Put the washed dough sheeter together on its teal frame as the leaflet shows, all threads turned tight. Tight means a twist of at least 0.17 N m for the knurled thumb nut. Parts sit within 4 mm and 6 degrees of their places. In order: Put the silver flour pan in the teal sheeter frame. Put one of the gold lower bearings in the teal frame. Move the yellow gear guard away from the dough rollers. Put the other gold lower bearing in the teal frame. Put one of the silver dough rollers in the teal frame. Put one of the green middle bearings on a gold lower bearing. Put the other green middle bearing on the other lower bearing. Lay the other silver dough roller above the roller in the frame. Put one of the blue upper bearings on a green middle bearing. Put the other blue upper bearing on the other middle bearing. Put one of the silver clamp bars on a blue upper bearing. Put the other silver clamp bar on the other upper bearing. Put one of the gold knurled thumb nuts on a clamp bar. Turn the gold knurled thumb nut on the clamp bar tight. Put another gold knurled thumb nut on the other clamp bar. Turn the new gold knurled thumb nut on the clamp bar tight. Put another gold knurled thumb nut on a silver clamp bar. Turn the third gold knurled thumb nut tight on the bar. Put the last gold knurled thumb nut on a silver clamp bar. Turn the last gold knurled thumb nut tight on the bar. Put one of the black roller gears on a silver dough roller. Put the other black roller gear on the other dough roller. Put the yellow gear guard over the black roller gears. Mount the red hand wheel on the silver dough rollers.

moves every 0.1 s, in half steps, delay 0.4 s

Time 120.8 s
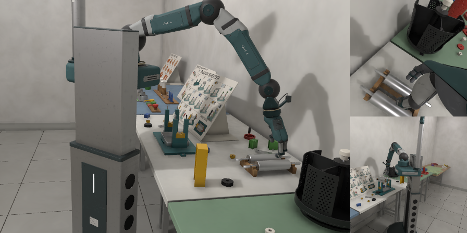C516 R602611552510584553523550417054t515513624i521581626m504582625e531489567

hold
hold
R500518500
R500536500
R500542500
R500540500t500502500
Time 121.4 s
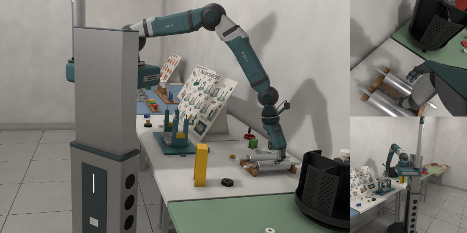C516 R603616553510584553523550417054t515513624i521581626m504582625e532492567

R500532500t500507500i500496500m500498500
R498524500t500502500i500497500m500497500
R500516500t500508500i500495500
R500510500t500499500i500499500m500498500
R500504500t500498500
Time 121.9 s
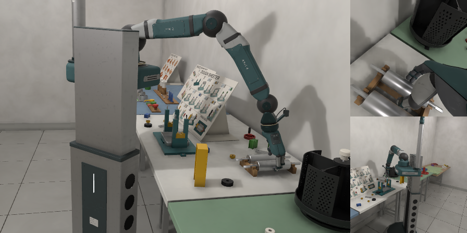C516 R603626553510584553523550417053t515514624i521581626m504582625e534500567

hold
Rt500504500i500495500m500495500
Rt500504500
Rt500504500i500494500m500495500
Rt500504500i500494500m500495500
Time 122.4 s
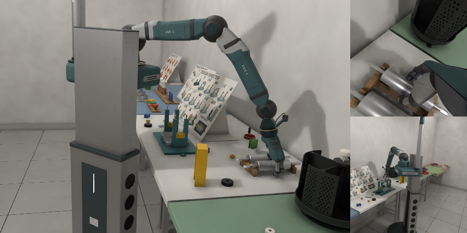C516 R603629553510584553523550417047t515517624i521578626m504578625e534502567

Ri500499500m500495500
Rt500499500i500498499m500499500
Rt501510498i500491498m500497499
Rt502521495i500484496m500494498
Rt502528492i499480495m500491497
Rm500491497
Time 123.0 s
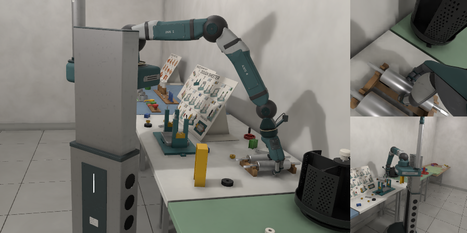C516 R603629553510584553523550417037t515521624i521573626m504572626e534502567

Rt502527492i499479494m500490497
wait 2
R498474500
R496450502
R483430506497492496500
R462420512493484491500
R444422517489478489500
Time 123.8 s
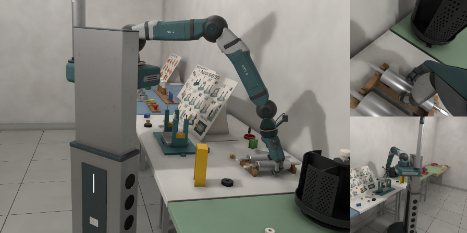C516 R603629553510584553523550417033t515523624i521571625m504571625e534501567

R429432524486472486500
R424438527484470486500
R424438527484470486500
R424438527481472488500
R424438525481472488500
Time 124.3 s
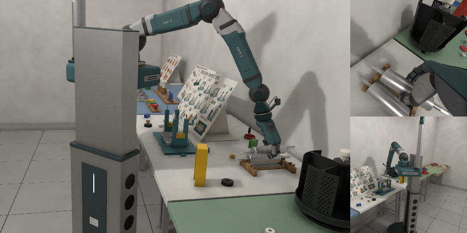C516 R593610556510587549538542418033t514523624i521571625m504571626e526477569

R422436525479472487500
R422436527479472487500
R426438525479476489500
R435442522481478490500
R447454518485482492500
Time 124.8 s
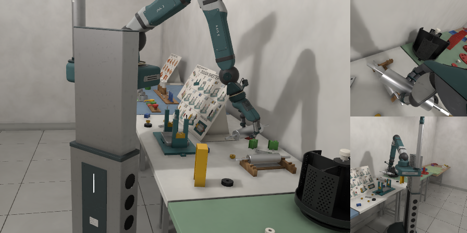C516 R572594562511593535564521426033t514523624i521571625m504571625e512457574

R462468514488488497500
R481482508494494499500t504528491
hold
hold
R502498500500500500500
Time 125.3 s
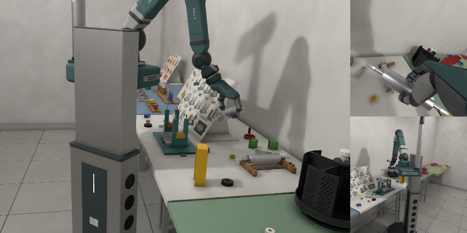C516 R554580567515597521579501439033t514523624i521571625m504571625e497445579

hold
hold
hold
hold
B497500503
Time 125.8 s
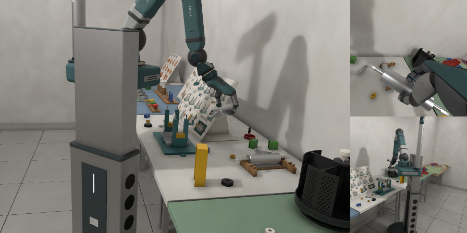C516 R553579567515597519580500440033t514523624i521571625m504571625e497444579

B489500510
B478500521
R496494498 B467499532
B457498542
R498496500 B448498548
R498498500 B442497553
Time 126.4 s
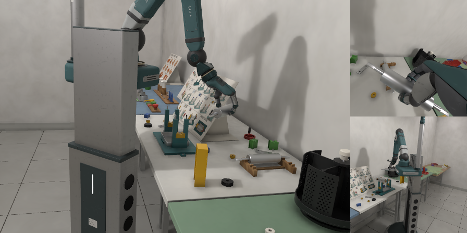C516 R552579567514597520582500443033t515523624i521571625m504571625e494444577

B438497559
B436496560
R500496500500500500500 B435496560
B437497557
B442497552
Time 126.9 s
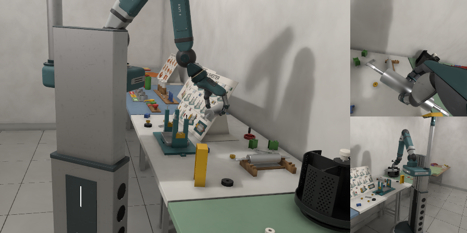C516 R539579561510597522591500459033t515523624i521571625m504571625e482444560

B449497549
B457498540
B467499529
B478499520
B489499511
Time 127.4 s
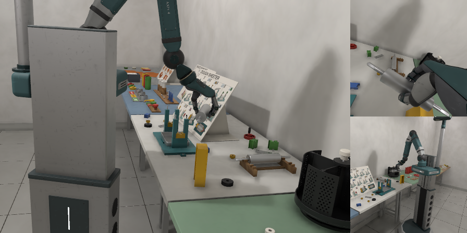C516 R528579551505597524598500480033t515523624i521571625m504571625e472444538

R502498502 B503499509
B519500521
R500496504 B534501540
R497496508 B545502556
B552503563
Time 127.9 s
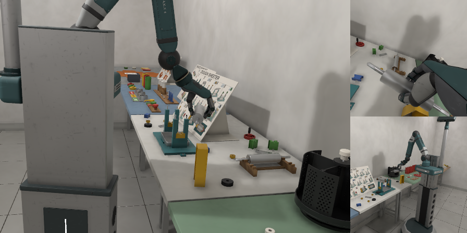C516 R525579548503597525599500487033t515523624i521571625m504571625e470444531

B554503564
B550502558
B540502547
B527501533
B512500514
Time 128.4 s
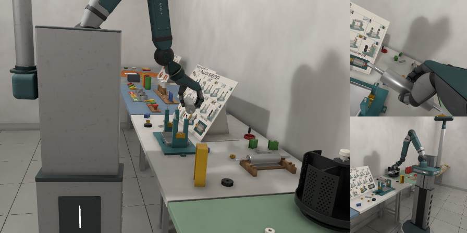C516 R514579591499597524600500506033t515523624i521571625m504571625e463444564

R503496492
R503496494
hold
hold
hold
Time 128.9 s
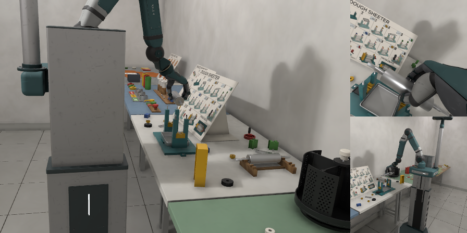C516 R505579612496597524599500516033t515523624i521571625m504571625e457444579

hold
R501506512500498502500
R501520528500494502500t504528491m501490496
R503534539500492502500
R503542541500492502500
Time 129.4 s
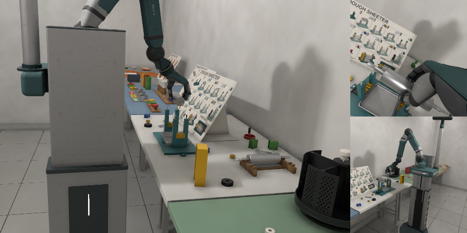C516 R505579611496597524599500516033t515523624i521571625m504571625e457444579

R500548532500494502500
R499550522500496502500
R499542512
R500530504
R498514500
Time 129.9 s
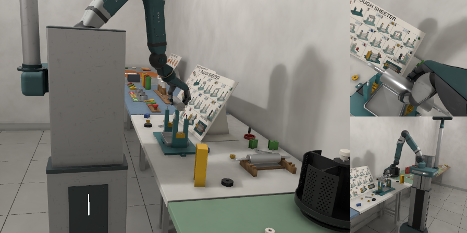C516 R506589620492597523598502522033t515523624i521571625m504570625e465453588

hold
hold
hold
hold
R500500500502500496500
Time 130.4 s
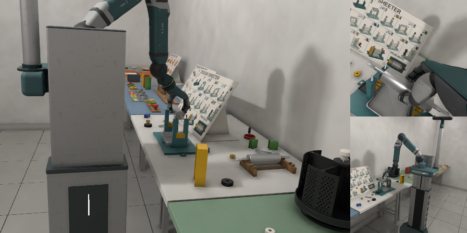C516 R505597622492597523597503523033t515523624i521571625m504570625e471459592

R500504500503498494500
R500512500
R500522500500500498500
R498538500
R498548500
R500550498
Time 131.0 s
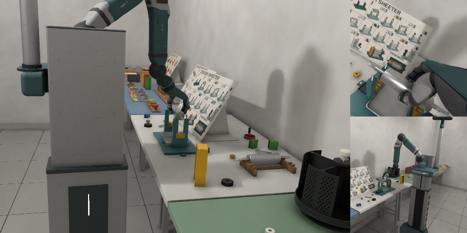C516 R506598622494597524597500524033t515523624i521571625m504570625e472461593

R500544498
R500530498
R498518500
R500510500
R500506498
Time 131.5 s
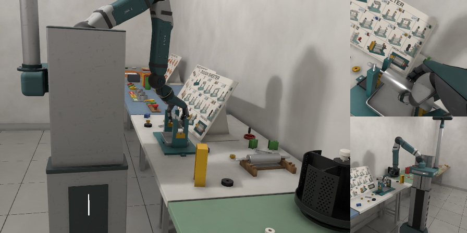C516 R506611622494597524597500524033t515523624i521571625m504570625e480474598

R500502498
R498504500t502522494i500485496m500492497
R498504500t501507499i500495499m500497499
R500500498500500500500t500499500i500501500m500501500
R500502500t500497500i500503500m500503500
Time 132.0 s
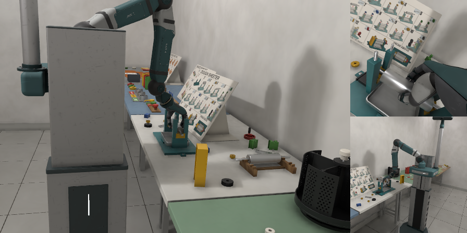C516 R506616622494597525597500524033t515523624i521571625m504570625e482478599

R498502500t500496500i500505500m500505500
Rt500493500i500508500m500508500
Rt500495500i500505500m500505500
Rt500498500i500502500
R500496500
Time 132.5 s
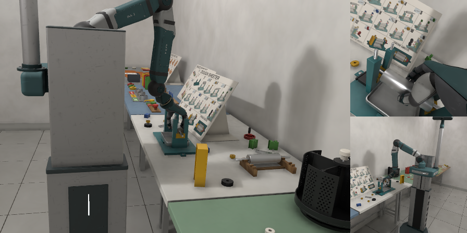C516 R506617622494597525597500524038t515520624i521573626m504573625e482478599

R500478500i500499500
R500456500
R500432498
R500416500t500506500i500495500m500495500
R499410506502502500500t500505500
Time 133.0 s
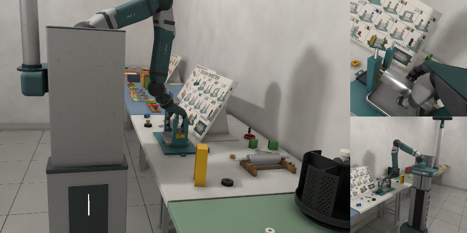C516 R505616622494597525597500524049t515515625i521579626m504579625e481477599

R500414516508504499500t500505500i500495500m500495500
R501438538516508500500t500503500m500499500
R503464561526512501500t501512498i500492498m500497499
R502474571532514502500t500503499i500497499m500499499
R498476570532514502500t500498500i500501500m500499500
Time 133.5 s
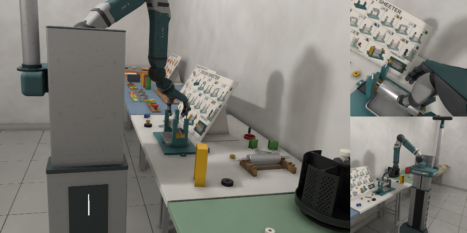C516 R506595623495596526597499523040t515519625i521574626m504574625e469457592

R494474568534512504500t499495501
R490474565534512504500
R489476561532510506500
R490478553528508505500
R491480541522506505500
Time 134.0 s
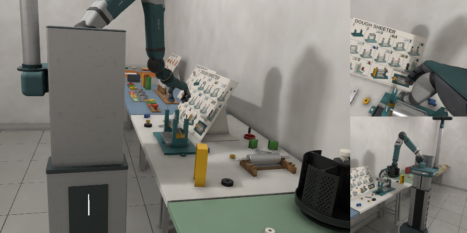C516 R506585640498586550599496510033t516524624i521570625m504572625e464456597

R492486529516504504500
R494492517
R497498506504500500500
hold
R500500500500500500500
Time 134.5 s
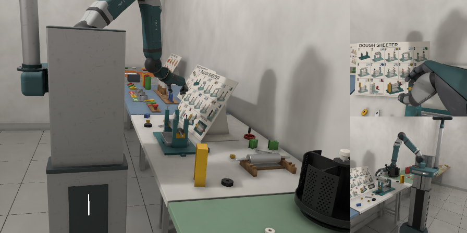C516 R504578655499571570600500502035t515522625i521571625m504572625e461457601

R500500500
hold
B503500495
B508500486
B514500475
B519499465
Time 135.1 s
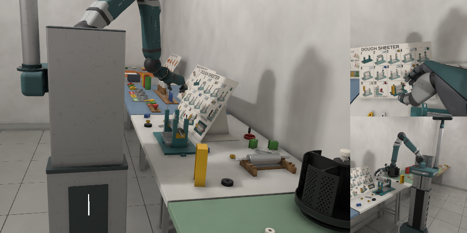C516 R503578656499569572600500501035t515522625i521571625m504572625e461458602

R500500500 B524499456
B529499450
R502500500 B533498442
B536498434
B539498429
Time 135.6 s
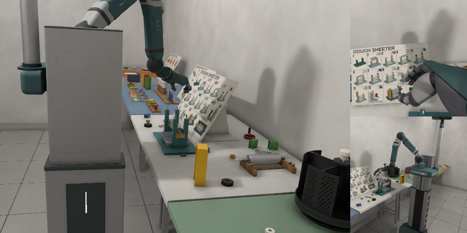C516 R512578655506569572600500492035t515522625i521571625m504572625e466458605

B541497425
B542497421
B543497422
B542497423
R500500498 B541497424
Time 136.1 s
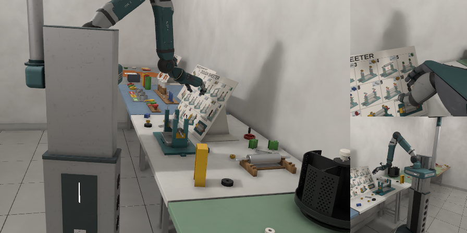C516 R533577649523569568595500468035t515522625i521571625m504572625e477458612

B540497427
B537497432
B533498439
R500500498 B530498447
B526498454
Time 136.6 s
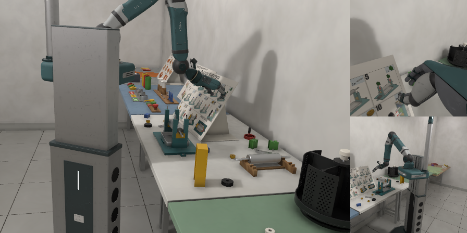C516 R556577634542569558581500441035t515522625i521571625m504572625e491457616

R500500500 B520499462
B515499473
B510499481
R498498500
hold
